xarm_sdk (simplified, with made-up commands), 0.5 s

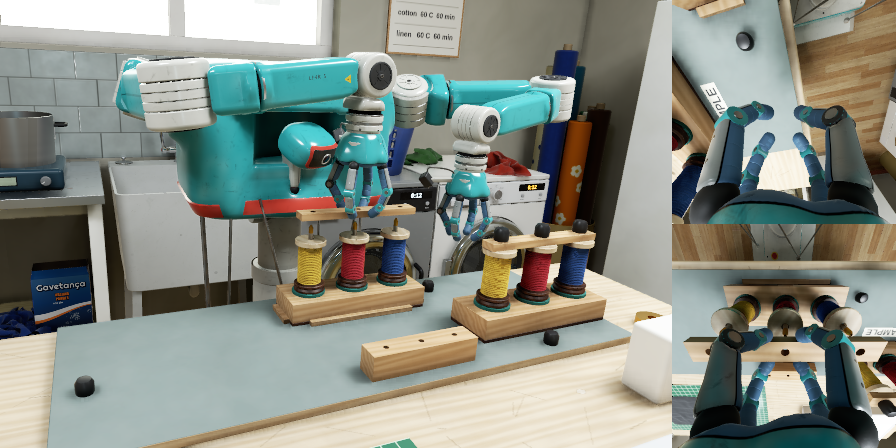R 343 25 195, 0 -1 -100, 69 72 -1, 37, tips 0 -26 123, 26 0 123, 0 25 123, -25 0 123. L 280 290 113, -1 0 -100, -84 -54 0, 35, tips 0 24 123, 24 0 123, 0 -24 123, -24 0 123. Base. Camera 1123 -358 422, -88 39 -28, 39 92 5
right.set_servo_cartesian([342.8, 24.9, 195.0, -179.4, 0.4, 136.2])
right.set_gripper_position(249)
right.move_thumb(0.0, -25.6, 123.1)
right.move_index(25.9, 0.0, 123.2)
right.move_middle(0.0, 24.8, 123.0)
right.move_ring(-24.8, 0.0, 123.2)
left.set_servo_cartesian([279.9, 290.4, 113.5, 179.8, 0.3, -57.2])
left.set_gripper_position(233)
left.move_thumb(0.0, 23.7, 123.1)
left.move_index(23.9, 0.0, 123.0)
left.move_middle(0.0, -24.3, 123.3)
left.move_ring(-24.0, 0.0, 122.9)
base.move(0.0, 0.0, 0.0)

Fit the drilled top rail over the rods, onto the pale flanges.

right.set_servo_cartesian([336.5, 25.1, 184.2, -179.4, 0.3, 136.6])
right.set_gripper_position(149)
right.move_thumb(0.0, -18.9, 120.8)
right.move_index(16.9, -2.0, 120.2)
right.move_middle(0.0, 16.2, 119.9)
right.move_ring(-15.8, -2.0, 120.3)
left.set_servo_cartesian([279.9, 290.3, 113.5, 179.9, 0.4, -57.3])
left.set_gripper_position(235)
left.move_thumb(0.0, 23.9, 123.1)
left.move_index(24.2, 0.0, 123.1)
left.move_middle(0.0, -24.2, 123.4)
left.move_ring(-23.6, 0.0, 123.1)
base.move(0.2, 0.0, 0.0)
